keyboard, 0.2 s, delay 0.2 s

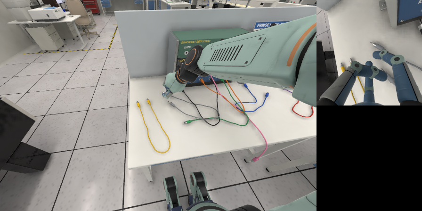R 35 364 420, -38 83 42, 69 55 -47, 27, tips 0 29 108, 15 9 146, -16 8 147. Base. Head -9 49. Camera 1276, 0 75 66, 100 0 0

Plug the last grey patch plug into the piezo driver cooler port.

> d20 f7 s34 i2 e2 j6 x1
